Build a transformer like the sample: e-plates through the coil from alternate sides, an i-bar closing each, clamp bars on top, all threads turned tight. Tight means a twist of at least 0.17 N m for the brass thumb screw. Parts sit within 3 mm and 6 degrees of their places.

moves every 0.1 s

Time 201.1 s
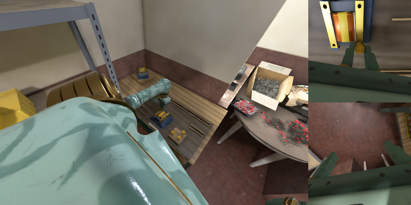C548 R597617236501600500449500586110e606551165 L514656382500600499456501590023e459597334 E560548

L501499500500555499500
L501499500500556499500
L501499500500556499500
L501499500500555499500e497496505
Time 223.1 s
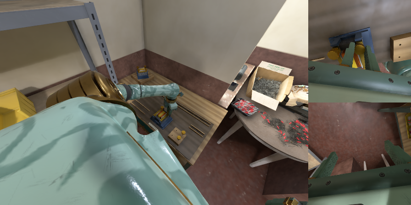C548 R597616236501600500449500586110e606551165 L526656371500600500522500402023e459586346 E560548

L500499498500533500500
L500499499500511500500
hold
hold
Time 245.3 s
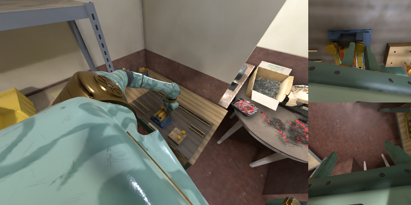C548 R597616236501600500449500586110e606551165 L525656371500600500552500415034e462571355 E560548

hold
hold
L499499501
L499494501
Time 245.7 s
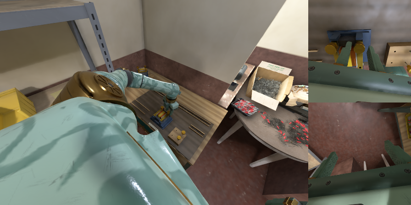C548 R597616236501600500449500586110e606551165 L525656371500600500552500415037e462571355 E560548

L500489500
L501486498500498500500
L501486496500494500500
L502491492500488500500
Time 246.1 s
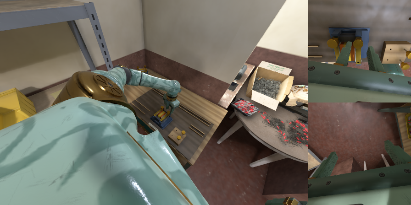C548 R597616236501600500449500586110e606551165 L526650370501600500558500418037e460568356 E560548

L503497488500482500500
L504499483500474500500
L505499478500467500500
L506500473499461500500
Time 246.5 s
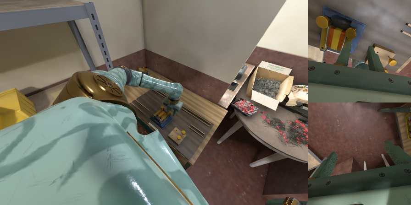C548 R597616236501600500449500586110e606551165 L528650361500600500587500450037e460569356 E560548

L507500470499455500500
L508499468500452500500
L509499467500451500500
L508500467499449500500
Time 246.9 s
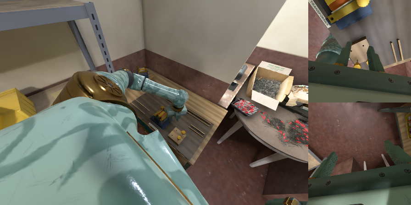C548 R597616236501600500449500586110e606551165 L531650349500600500599500512037e463572355 E560548

L508500467499450500500
L508499467500450500500
L508499468500451500500
L507499471499456500500
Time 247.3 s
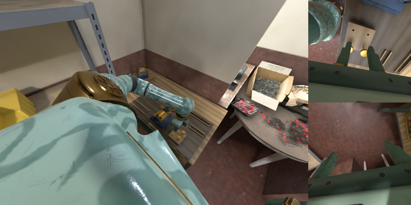C548 R597616236501600500449500586110e606551165 L535650335500600501564499577037e467576353 E560548

L506500475499461500500
L505504480500469500500
L504508484500475500500
L502510488499483500500
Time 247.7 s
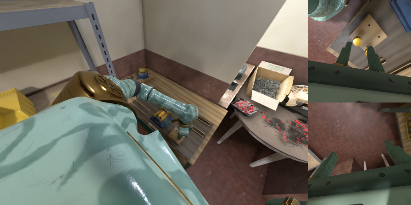C548 R597616236501600500449500586110e606551165 L537652325500600500516500599037e471581350 E560548

L501511492499490500500
L500507497500495500500
L500502499
hold
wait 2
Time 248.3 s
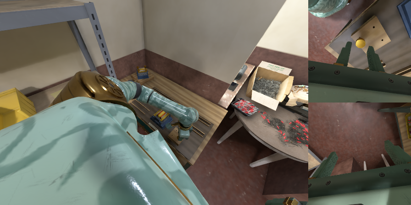C548 R597616236501600500449500586110e606551165 L537655324500600500509500600037e472583349 E560548

hold
hold
L500500501
hold
L499500500
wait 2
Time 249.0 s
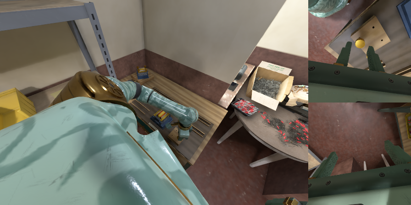C548 R597616236501600500449500586110e606551165 L537655324500600500509500600037e472583349 E560548

L500503500
L500506500500499500500
L499510500
L499514500500499501500
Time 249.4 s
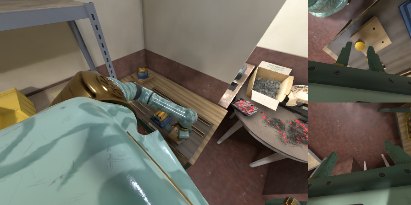C548 R597616236501600500449500586110e606551165 L537659324500600500508500600037e472584348 E560548

L500513500
L500509500
L500505500
L500501500500500499463
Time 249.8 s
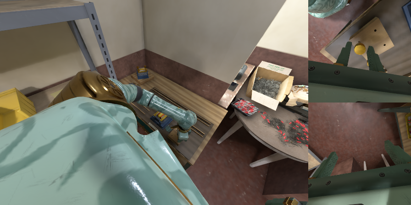C548 R597616236501600500449500586110e606551165 L537662324499600500508500600037e473586346 E560548

hold
hold
hold
hold
L499496500
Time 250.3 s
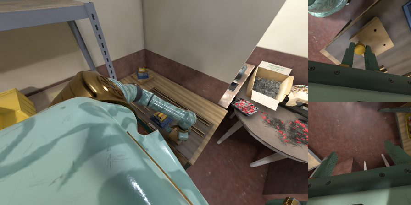C548 R597616236501600500449500586110e606551165 L537662324500600500508500600023e472586346 E560548

L499491500
L500486500
L500482500
L500480500
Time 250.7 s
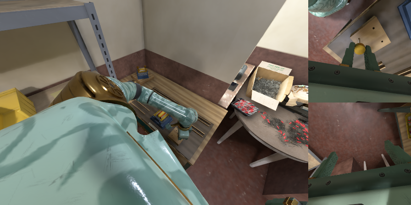C548 R597616236501600500449500586110e606551165 L537655324500600500508500600023e472583348 E560548

L500480500
L499482501500497501500
L497482503500494501500
L493476507500488500500
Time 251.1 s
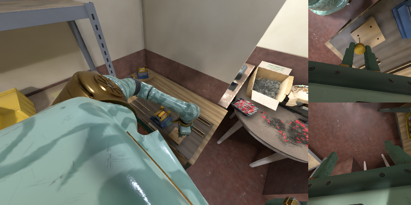C548 R597616236501600500449500586110e606551165 L537648325499600500504500600023e471580351 E560548

L490469511500482500500
L487471516500475500500
L483478520499468500500
L479488524499461500500
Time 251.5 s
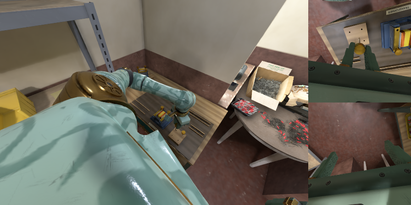C548 R597616236501600500449500586110e606551165 L530636333500600500459500591023e464571356 E560548

L477496527500455501500
L475499530500452501500
L474500530500451500500
L474500530500451500500
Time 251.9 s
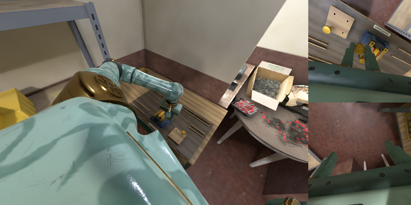C548 R597616236501600500449500586110e606551165 L519635346499600499408500539023e452562357 E560548

L474499530500451500500
L474499530500451500500
L474500530501452500500
L477500527501457500500
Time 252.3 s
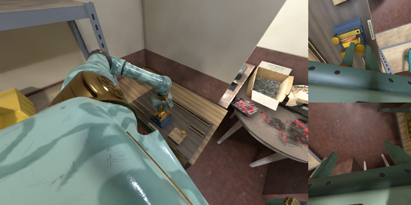C548 R597616236501600500449500586110e606551165 L509635358500600500403500474023e442552357 E560548

L480500523500463500500
L484505518500469500500
L487511514501476500500
L491514510501484500500
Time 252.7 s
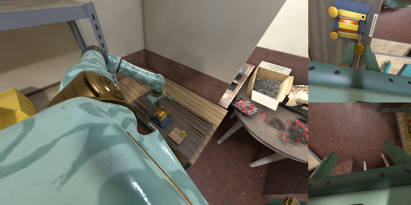C548 R597616236501600500449500586110e606551165 L501639367500600500429500430023e439548356 E560548

L494514506500490500500
L497510503
L499503500500499500500
hold
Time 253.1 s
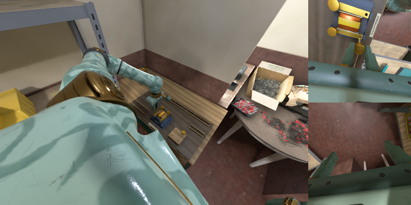C548 R597616236501600500449500586110e606551165 L500642368500600500434500425023e439550356 E560548

hold
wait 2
L500500500
L500502498
L500503497
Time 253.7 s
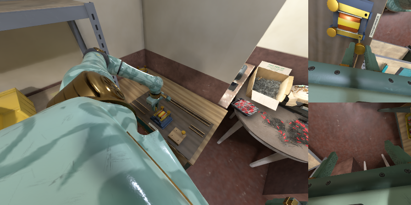C548 R597616236501600500449500586110e606551165 L500643367500600500434500425023e440550356 E560548

L500504499
L500505500
L500505500
L499505500
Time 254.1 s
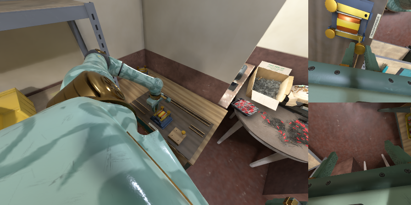C548 R597616236501600500449500586110e606551165 L500645367500600500434500425023e440552356 E560548

L499505499
L500505499
L500505500
L500505500
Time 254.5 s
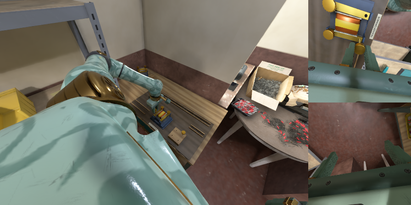C548 R597616236501600500449500586110e606551165 L500648367500600500434500425023e441553356 E560548

L500505500
L500505499
L500505499500500499500
L500505499
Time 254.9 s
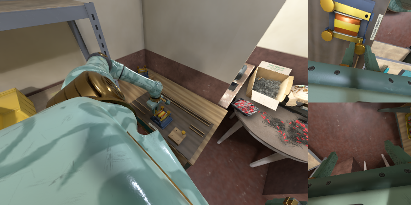C548 R597616236501600500449500586110e606551165 L500650367500600500434500425023e441555356 E560548

L500505499
L500505499
L500505499
L500505500
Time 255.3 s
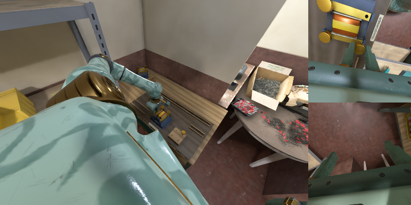C548 R597616236501600500449500586110e606551165 L500652367500600500434500425023e442556356 E560548

L500505500
L500505499
L500505499
L501505500
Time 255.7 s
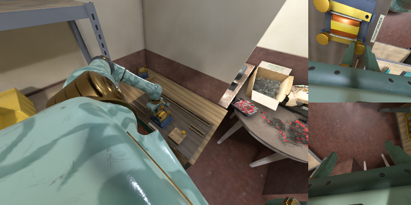C548 R597616236501600500449500586110e606551165 L500655367501600500434500425023e442558356 E560548

L501505500
L500505499
L500499500
L500499499
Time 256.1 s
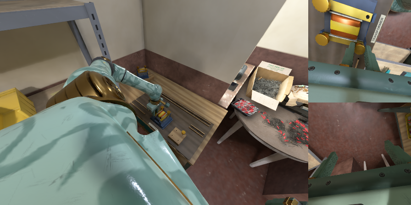C548 R597616236501600500449500586110e606551165 L500656368500600500434500425023e443559355 E560548

hold
hold
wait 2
L500499499500504500500
L500499499500525500500
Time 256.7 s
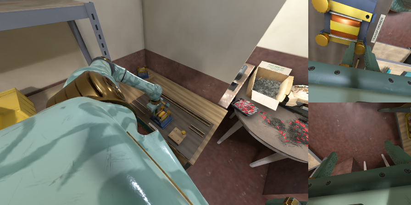C548 R597616236501600500449500586110e606551165 L500656368500600500432500427023e443559355 E560548

L500499499500547500500
L500499499501557500500
L500499499501558500500
L500499499500559500500
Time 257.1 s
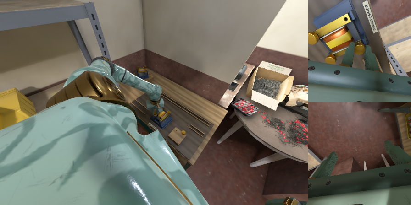C548 R597616236501600500449500586110e606551165 L500656368500600500400500497023e443559355 E560548

L500499499500558500500
L501499499500558500500
L501499499500559501500
L501499499500559500500
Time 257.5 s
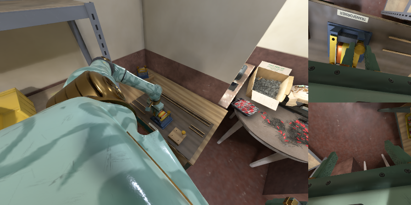C548 R597616236501600500449500586110e606551165 L500656368500600500435500576023e443559355 E560548

L501499499500559500500
L501499499501558500500
L501499499501559500500
L501499499501559500500
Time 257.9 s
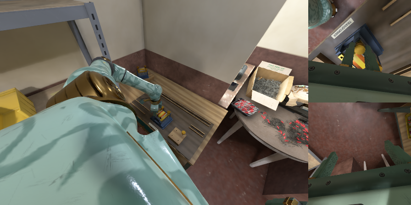C548 R597616236501600500449500586110e606551165 L500656368500600500519500598023e443559355 E560548

L501499498501558500500
L501499498501558500500
L501499498500559500500
L501499498500559500500
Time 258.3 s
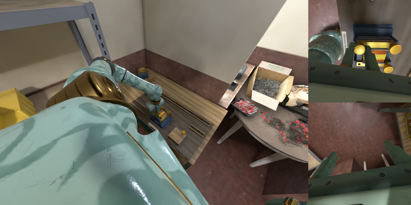C548 R597616236501600500449500586110e606551165 L500656368500600501583500556023e443559355 E560548

L501499498500559500500
L501499498500558500500
L501499498500559500500
L500499498500559500500
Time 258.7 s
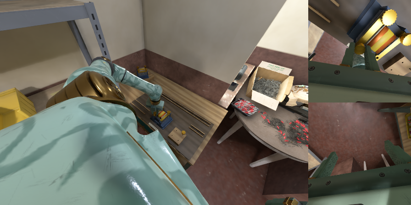C548 R597616236501600500449500586110e606551165 L500656368500600501591500460023e443559355 E560548

L500499498500558500500
L500499498500558500500
L500499498500555500500
L500499498500534501500
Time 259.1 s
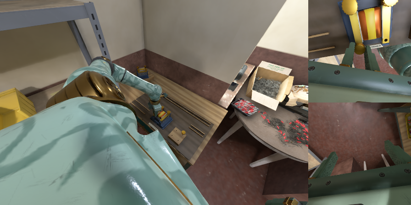C548 R597616236501600500449500586110e606551165 L500656368501600500538500407023e443558355 E560548

L500499498500512500500
hold
hold
L500499499
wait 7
